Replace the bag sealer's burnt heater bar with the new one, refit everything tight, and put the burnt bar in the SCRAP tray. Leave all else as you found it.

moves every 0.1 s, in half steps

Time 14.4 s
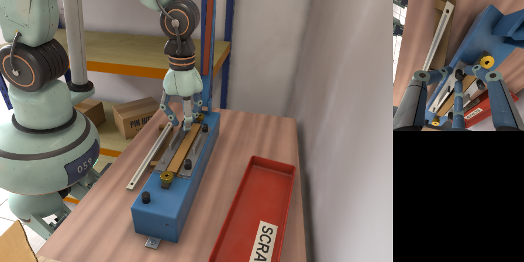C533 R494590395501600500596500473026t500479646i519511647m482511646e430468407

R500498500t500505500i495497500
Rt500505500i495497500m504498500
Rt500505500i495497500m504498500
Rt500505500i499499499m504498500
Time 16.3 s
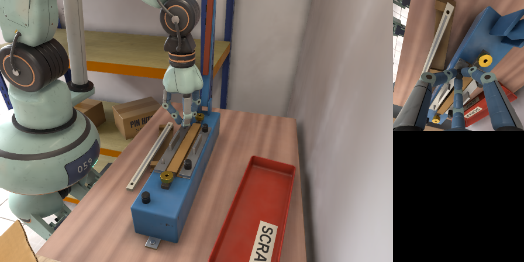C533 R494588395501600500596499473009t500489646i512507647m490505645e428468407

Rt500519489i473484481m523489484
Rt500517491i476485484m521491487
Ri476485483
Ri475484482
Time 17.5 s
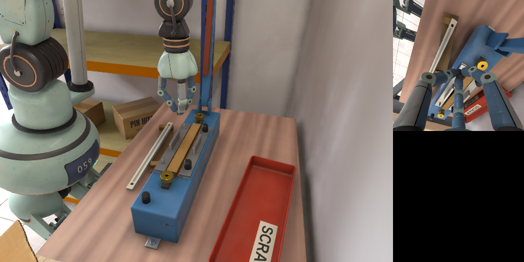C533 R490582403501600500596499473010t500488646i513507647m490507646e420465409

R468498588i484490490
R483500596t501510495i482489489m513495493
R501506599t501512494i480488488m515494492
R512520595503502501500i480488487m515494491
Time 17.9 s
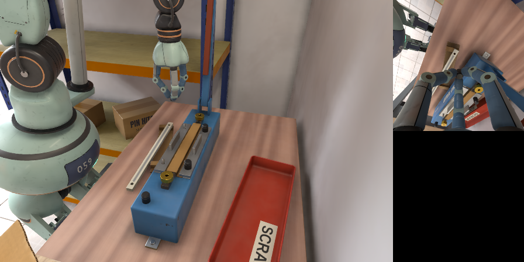C533 R486582423500600499596500473010t500488646i513507647m490507646e418465410

R516548575t501512494i481489488
R512576551t501512494m515494492
R508590525
R502590508
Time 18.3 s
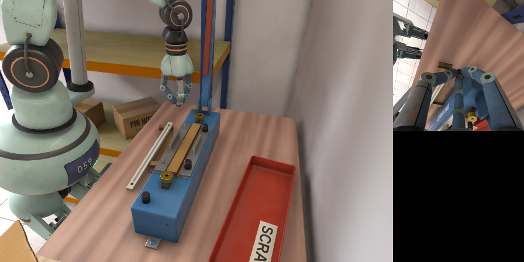C533 R488596435499600500596501472010t500489646i513507647m490507646e433469415

R500576500
R500558500499500498500
R500538500
R500524500t501509496i483490490m512495494
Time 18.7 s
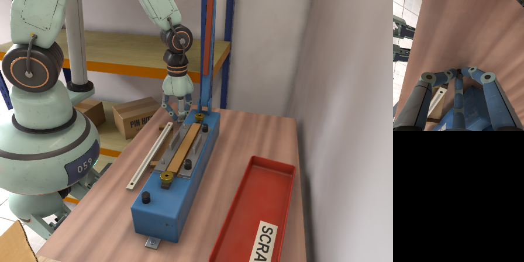C533 R488609435500600500596500472010t500489646i513507647m490507646e443474417

Rt501507497i485492492m509497496
R500504500t501507497
Rt501509496i483490490m511496494
Rt501510495i482489489m513495493
Rt501508496i485491492m511496495
Rt500503499i495497498m504499499
Rt500499500i501501500m499501500
Rt500497500i503502500m497502500
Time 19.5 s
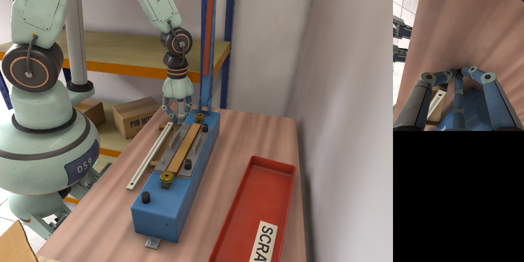C533 R488611435500600500596500472012t500487647i514508648m488507647e444474417

Rt500495500i504503500m496503500
Rt500491500i506504499m492504500
Rt500493500i504502499m495503500
Rm497501500
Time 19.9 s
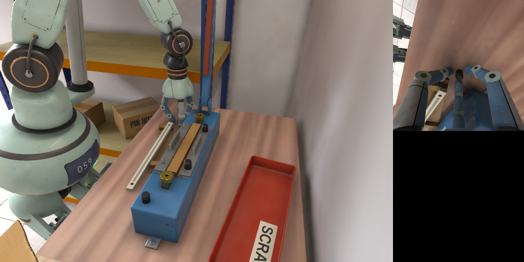C533 R488611435500600500596500472027t500479647i519511647m482511646e445474418

hold
hold
R500476500
R500450500500504500500
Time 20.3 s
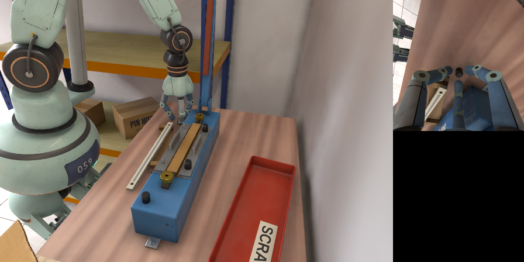C533 R488609435500600500596500472028t500478646i519511646m481511646e443473417

R497426499500514500500
R499414496500522500500
R497408484501528502500
R492414469501530502500
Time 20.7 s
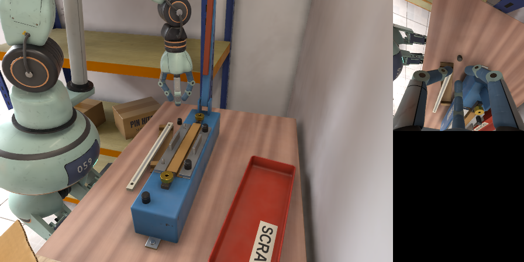C533 R488591433500600500591500458028t500478646i520511646m481511646e428467413

R485438442500530500500
R481466418500530500500
R482486407501530502500
R485496404499528503500
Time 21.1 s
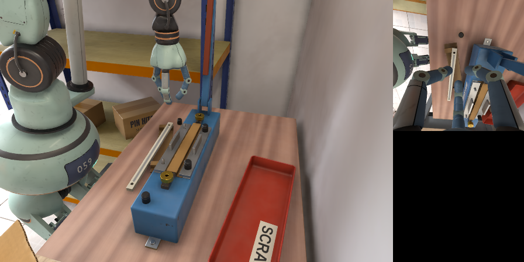C533 R484582415500600501577501436028t500478646i520511646m481511646e416464410

R492502399498530501500
R505502399498530501500
R518502401498528501500
R527502403498528501500
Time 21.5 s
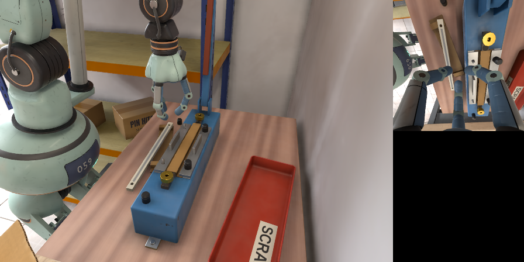C533 R484582396500600502563501422028t500478646i520511646m481511646e417465409

R532502403496530501500
R533502401496530501500
R533502403497530499500
R532502405497530499500
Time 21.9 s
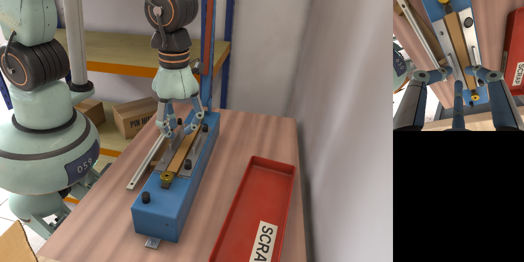C533 R492582372500600501541501409028t500478646i520511646m481511646e427467404

R533504407498528501500
R531510414498526501500
R522524438497520499500
R512536465497512499500
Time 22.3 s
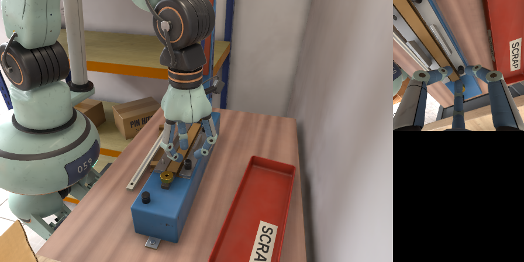C533 R497585356500600501525501403028t500478646i520511646m481511646e436472396

R504534486
R501526497500502500500
R500514500
R500504500
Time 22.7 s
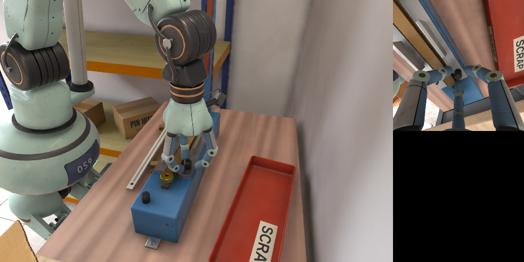C533 R497590355500600501523501403028t500478646i520511646m481511646e439474394

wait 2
Rt500505500i496498500m504498500
hold
R501500502t500505500i496498500m504498500
Rt500505500i496498500m504498500
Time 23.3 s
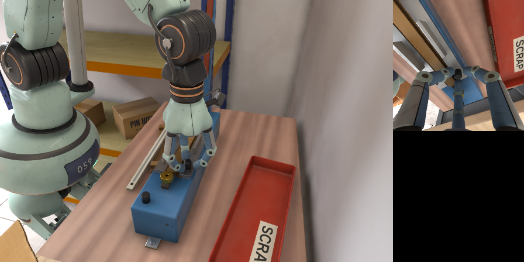C533 R497590355500600500524501403020t500483646i516509647m485509646e439474394

Rt500505500i496498500m504498500
Rt500505500i496497500m504497500
Rt500499500i496497500m502499500
Rt500501499i499499499
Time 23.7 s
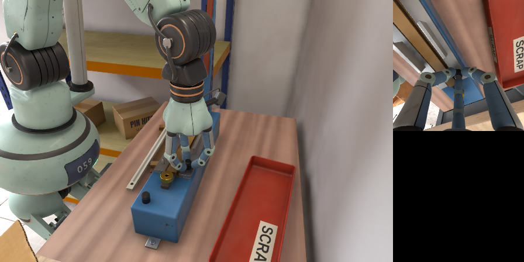C533 R497590355500600500524501403014t500485647i513507647m487508647e439474394

Rt500512494i488493492m513492492
Rt500521489i478487484m523486484
Ri478488485m523486484
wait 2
R498496501t500519489m521485484
R498494501
R499490498t500520489i478487485m522484483
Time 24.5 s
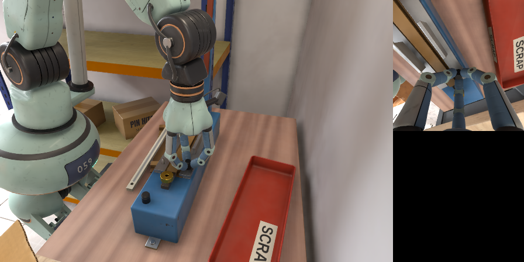C533 R497590356500600501524501403010t500488646i511506646m489507646e439474394

R499488498t500522487i475486482m525483480
R500486500t500524485i472484478m528482477
R500492500t500520489i479488485m522485483
R500496500t500519489i480489486m521485484
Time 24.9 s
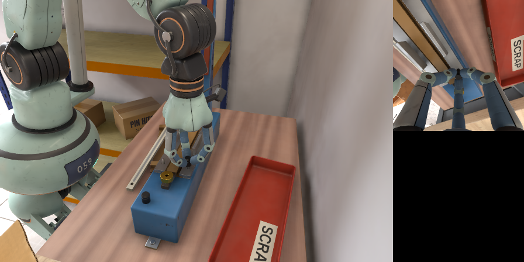C533 R497587355500600500524500403009t500487646i510506645m489507646e438474395

hold
hold
R500492500t500517491i483488488m521488486
R499482496t500515492i486489490m519489488
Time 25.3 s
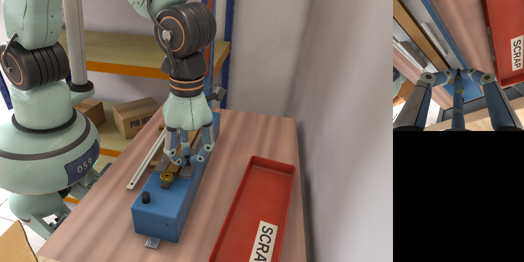C533 R497587355500600500524501403009t500487646i509507645m488506646e438473395

R494476481t500514493i487490492m518490489
R488474462t500514493i488491492m517491490
R479482437t500513494i489491493m516491491
R474494420
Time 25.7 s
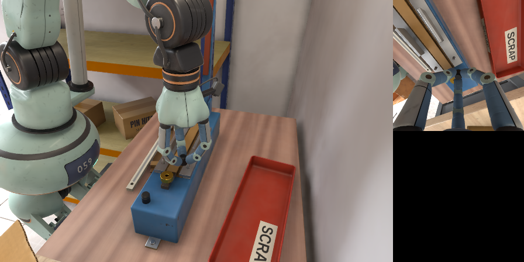C533 R494582348500600501523501403010t500487647i510507646m488506646e436473393

R472510414i489491493
R475524422497500499500i490492493m515492490
R484538451t500514493i489491493m516491490
R493542477
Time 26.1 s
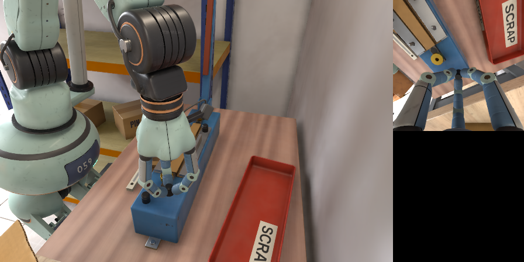C533 R489586332501600500523500403010t500487647i511507646m488506646e438476386

R498536492i487490492m517490490
R499524498
R500512500
hold
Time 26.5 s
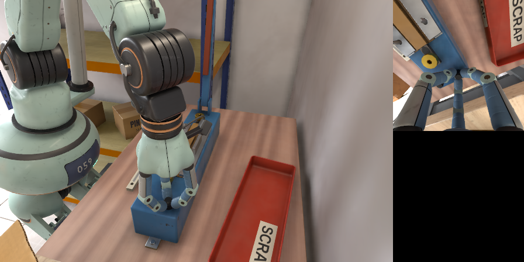C533 R488592331500600500524500403010t500487647i511506646m488506646e440478384

hold
Rt500507496i494495496m508495495
Rt500499500i499500500m500500501
Rt500498500i502501500m498501500
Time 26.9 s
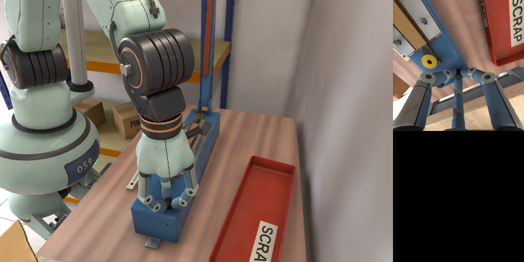C533 R488592331500600500524500403012t500486647i511507646m488507646e440478384

Rt500496500i503502500m497502500
Rt500492500i507504500m493504500
Ri507504500m494504500
Rt500496500i505502500m496503500
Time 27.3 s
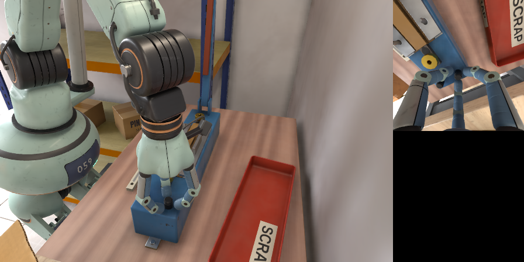C533 R488592331500600500524500403026t500479647i517510646m482510647e440478384

Rm499501500
hold
hold
R500478500
R501454504
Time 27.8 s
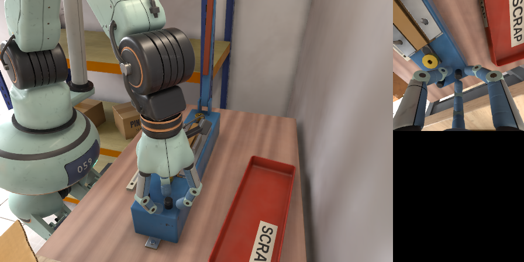C533 R488590331500600500524500403029t500478647i519511646m481511647e439478384

R507450529
R517460558
R524478579
R527492590
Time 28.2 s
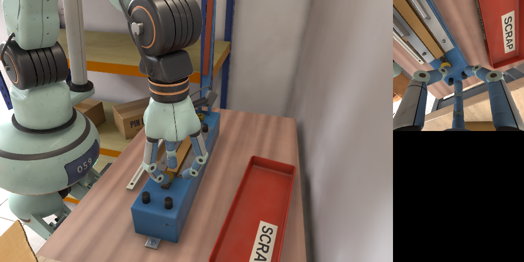C533 R491582339501600499523499403029t500478647i519511646m481511647e436473392

R529498594
R527500594
R527502594
R529500594
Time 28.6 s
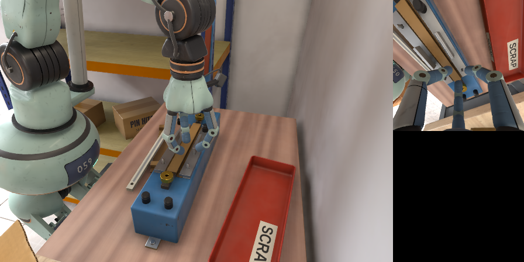C533 R497582360500600499524499403029t500478647i519511646m481511647e434471399

R529500596503500501500
R527500594
R525504591
R525510582
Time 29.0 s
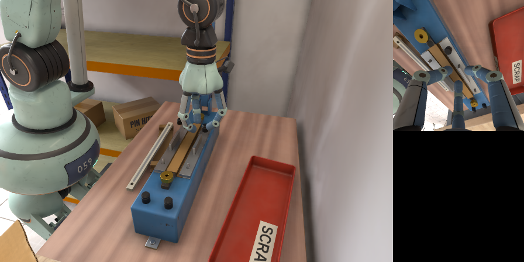C533 R505582383500600499524499403029t500478647i519511646m481511647e435471404

R517524560
R511534532
R504532511
R501526502
